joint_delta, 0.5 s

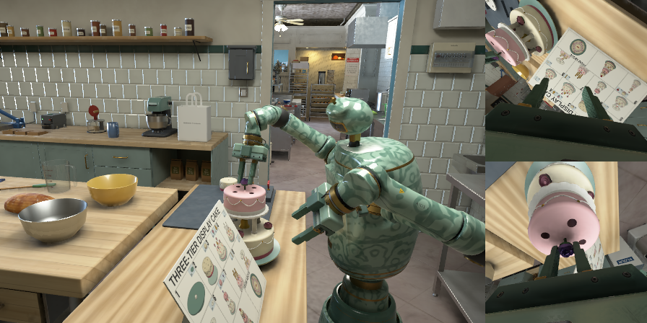R joints 135 5 -99 82 143 -81 32, 489 100 280, 16 34 -93, -91 41 0, 27. L joints 107 116 -67 123 148 -86 40, 358 433 271, 59 -42 -69, 9 89 -46, 65. Torso joints 259. Base. Camera 488 1198 637, 1 -97 -26, -100 -1 1

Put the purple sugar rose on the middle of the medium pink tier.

R494502498507490507501473 L500500500500500500500499 B500500500
